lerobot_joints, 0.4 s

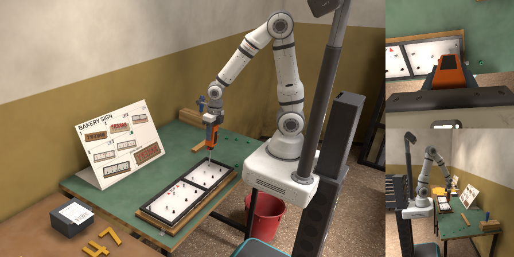R joints -23 10 139 0 31 24, 363 130 1020, 0 0 -100, 0 -100 0, 42. Torso joints 585. Base. Camera -340 1349 1762, 49 -74 -45, -82 -58 6
{"j1.pos": -23.4, "j2.pos": 10.4, "j3.pos": 138.9, "j4.pos": -0.4, "j5.pos": 30.9, "j6.pos": 23.8, "grip.pos": 38, "t1.pos": 584.8, "forward.pos": 0.0, "left.pos": 0.0, "turn_left.pos": 0.0}

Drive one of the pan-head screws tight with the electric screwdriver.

{"j1.pos": -23.4, "j2.pos": 11.3, "j3.pos": 139.2, "j4.pos": -0.3, "j5.pos": 29.7, "j6.pos": 24.3, "grip.pos": 29, "t1.pos": 584.3, "forward.pos": -0.1, "left.pos": 0.1, "turn_left.pos": 0.0}
